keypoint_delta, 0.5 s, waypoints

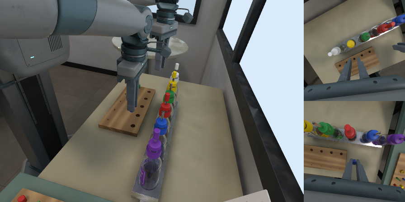R -33 343 441, 0 100 0, -24 0 -97, 15. L 60 281 638, 1 100 -1, -52 0 -86, 22. Base. Camera 559, 6 59 81, 100 -9 0

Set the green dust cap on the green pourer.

R586401428497500485504500513 L449587631480501512519500494 B500500500
